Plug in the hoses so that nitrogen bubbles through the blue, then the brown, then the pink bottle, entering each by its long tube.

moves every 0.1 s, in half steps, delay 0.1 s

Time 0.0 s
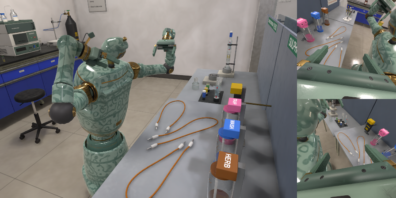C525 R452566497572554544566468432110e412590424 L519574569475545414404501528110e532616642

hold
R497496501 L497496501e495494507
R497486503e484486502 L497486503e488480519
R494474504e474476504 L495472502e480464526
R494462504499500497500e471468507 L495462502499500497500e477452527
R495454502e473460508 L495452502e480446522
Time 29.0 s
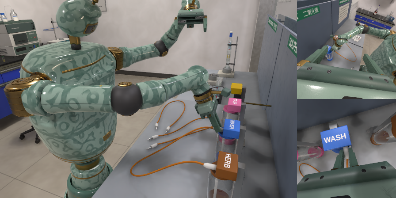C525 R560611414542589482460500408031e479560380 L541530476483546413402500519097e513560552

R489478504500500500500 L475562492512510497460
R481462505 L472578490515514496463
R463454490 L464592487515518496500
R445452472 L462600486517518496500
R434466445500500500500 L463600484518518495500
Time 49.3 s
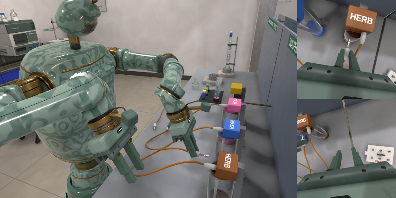C525 R487590339542589482460501408032e401552316 L531612381536592484459500409015e516560462

L509502500500498500500
L517502496500496500500
L521502492500496500500
L522500490
L519498491
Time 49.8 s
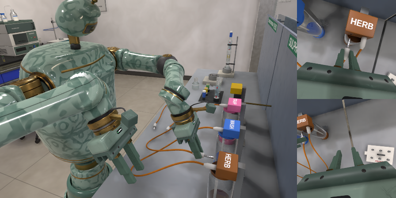C525 R487590339542589482460501408032e400552316 L536613380536592486462500408015e515560460

L519498491
L521498492
L524498491
L524500489
L526498490499500497500
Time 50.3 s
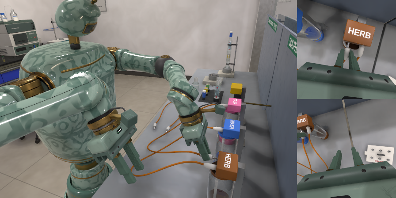C525 R487590340542589482460501408032e400552316 L541613377535593486462500408015e513561457

L529498489
L534498486496500494500
L539498484495500491500
L538500484
L529500489
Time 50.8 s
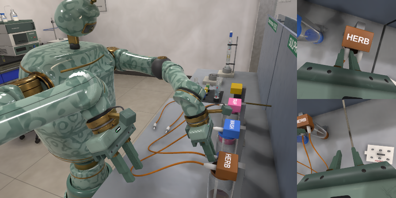C525 R486590340542589482460501408032e400552316 L544613376534593486462500407015e510561454

hold
L518500493
L510500498496500494500
L500500500498500495500
L494500504499500497500
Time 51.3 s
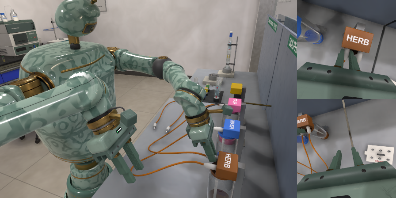C525 R487590339542589482460501408032e400552316 L544613376535593486462500408015e511561455

L492500503
hold
L492500503
hold
L492500503500500500517
L495500502
L497496503
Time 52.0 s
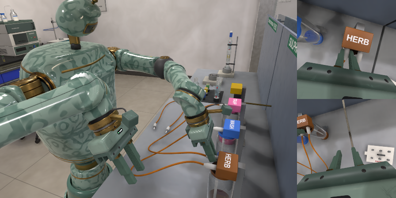C525 R487590339542589482460501408032e400552316 L544613376535592485461500408015e512561456

L489482506
L479466513500502500500
L468448534500508500500
L469456556500514500500
L477478577502524501500
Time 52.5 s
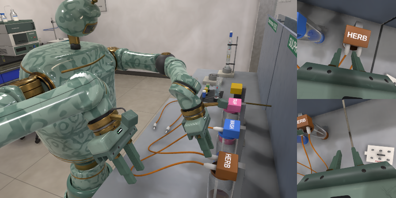C525 R486590340542589482460501408032e400552316 L540605381535592483457500410032e518555465

L484496593502530501500
L484502602502534501500
L483502606502536501500
L483508604502536501500
L484518602501534503500
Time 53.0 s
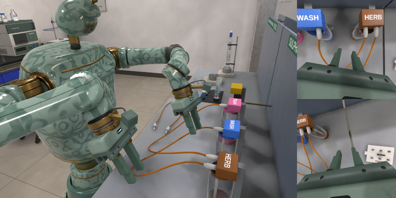C525 R487590340542589482460501408032e400552316 L535604407529592474432500427032e528556496

L484524602501536503500
L485528600502536501500
L486534598502536501500
L485540596499536502500
L482546597499534502500
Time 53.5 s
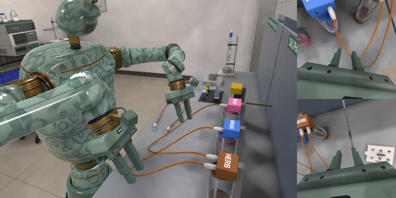C525 R487590339542589483460501408032e400552316 L531612434518592466412500453032e525562528

L484546593502534501500
L484546591502536501500
L485548590500536500500
L486550592500534500500
L485548590502534501500
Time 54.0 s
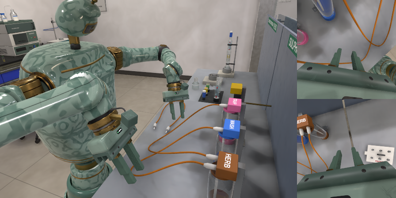C525 R487590339542589482460501408032e400552316 L527625460506592462401500485032e511566554

L484550591502536501500
L485548590500534500500
L486546588500532500500
L487542581500532500500
L489538571500528500500
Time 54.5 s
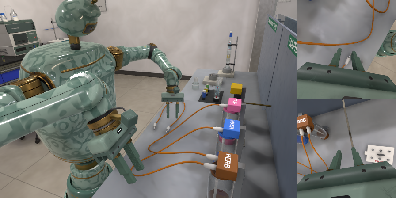C525 R487590340542589482460501408032e400552316 L522638485493592462402500517032e496565568

L492532560500522500500
L493524547503516499500
L493518536503510499500
L498510519500506500500
L499502506
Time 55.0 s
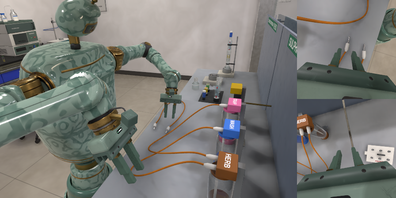C525 R487590340542589482460501408032e400552316 L520646499487592464406500534032e490564572

hold
hold
L498514490500500500503
L495530482
L492538479
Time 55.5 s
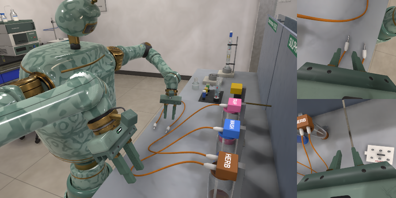C525 R487590340542589482460501408032e400552316 L520649497487592464406500534035e492566571

L492540479
L494538484
L496534489
L497526492
L496518494
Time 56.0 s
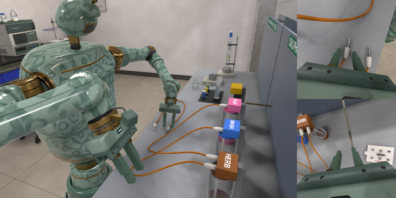C525 R487590340542589482460501408032e400552316 L518659493487592464406500534035e497570567

L499510497
hold
hold
L499498502501500498465
hold
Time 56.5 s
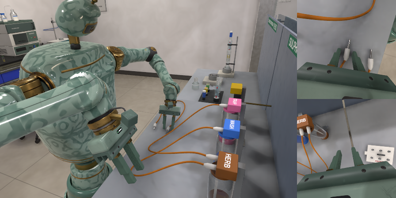C525 R487590340542589482460501408032e400552316 L518660492487592464406500534032e498571566

hold
hold
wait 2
L502480501500498500500
L507456503500494500500
L510436507499486502500
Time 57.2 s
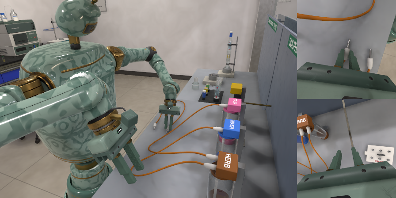C525 R487590340542589482460501408032e400552316 L519657493488593464406501533015e496569568

L512424507499478502500
L514416508500472500500
L516412509500466500500
L519410511500464500500
L522412514499464502500
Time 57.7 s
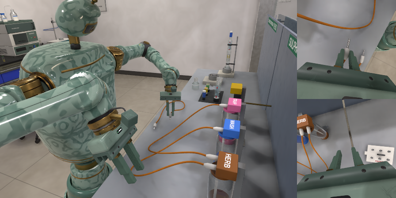C525 R487590340542589482460501408032e400552316 L523635495498592462400500507015e486562574

L531416518499464502500
L540422524500464500500
L552430531500464500500
L558440536500464500500
L567452542500464500500
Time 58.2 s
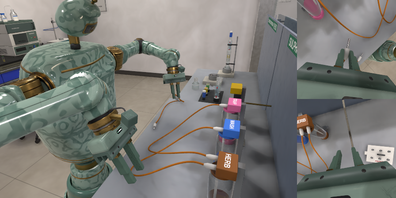C525 R487590340542589482460501408032e400552316 L536612503511592463405500470015e481559577

L573468547500464500500
L576484550500464500500
L580494552501464498500
L581500550501464498500
L582504548501464498500
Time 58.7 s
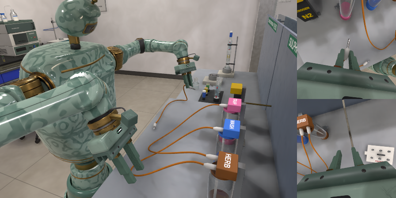C525 R487590340542589482460501408032e400552316 L555607515522592468419499442015e485559575

L584508543503464499500
L588510534503462499500
L589512521501464498500e552506470
L586512509501466498500e553500464
L576510496502470496500
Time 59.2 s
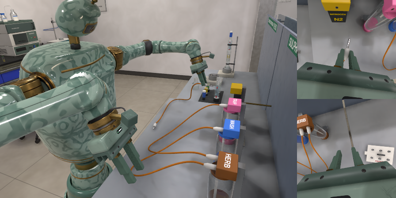C525 R487590340542589482460501408032e400552316 L578610524531592477443499418015e498561567

L565512487502474496500
L548512484501482498500
L535508485501488498500
L519504491
hold
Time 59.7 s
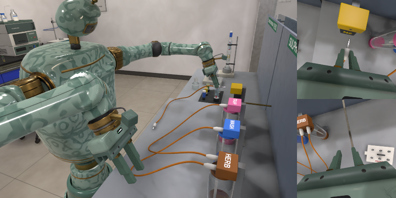C525 R487590340542589482460501408032e400552316 L593613521536592484460500408015e507562559

hold
hold
hold
L505498498501500503500
L513498495
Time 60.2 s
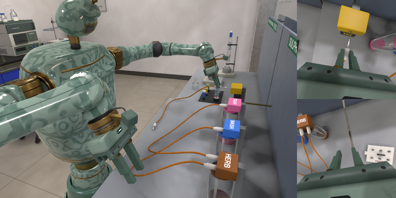C525 R487590340542589482460501408032e400552316 L593613521535592484460500408015e508562558

L518498493
L518498493
L518498493
L518498493
L517498490
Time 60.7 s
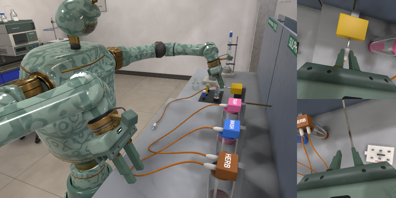C525 R487590340542589482460501408032e400552316 L599613519535592485460500408015e512562553

L519498491
L521498492501500498500
L524498489500500496500
L527498488
L530498487498500495500
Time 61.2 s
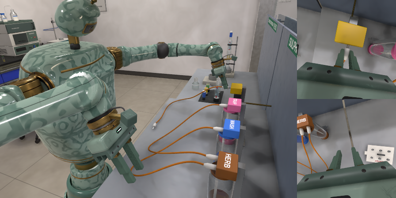C525 R486590340542589482460501408032e401552316 L602612517534593485460500408015e516562548

L537498485497500492500
L534498486
hold
hold
L516498494
